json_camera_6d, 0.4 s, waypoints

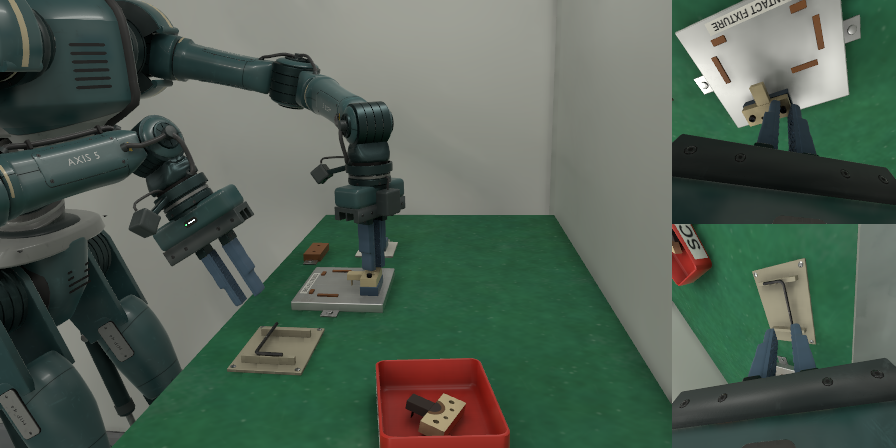R -112 82 797, 53 84 10, -83 49 28, 18. L 57 56 981, 6 97 23, 68 -21 70, 12. Base. Camera 336, -4 -97 -23
{"right": {"position": [-0.112, 0.082, 0.797], "rotation": [-0.185, 0.235, -0.954, -0.827, 0.486, 0.281], "gripper": 0.018}, "left": {"position": [0.057, 0.056, 0.981], "rotation": [-0.730, -0.120, 0.673, 0.681, -0.210, 0.701], "gripper": 0.012}, "base": [0.000, 0.000, 0.000]}

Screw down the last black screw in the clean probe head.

{"right": {"position": [-0.112, 0.082, 0.797], "rotation": [-0.185, 0.235, -0.954, -0.827, 0.487, 0.281], "gripper": 0.018}, "left": {"position": [0.057, 0.056, 0.981], "rotation": [-0.991, 0.089, -0.102, -0.120, -0.230, 0.966], "gripper": 0.012}, "base": [0.000, 0.000, 0.000]}
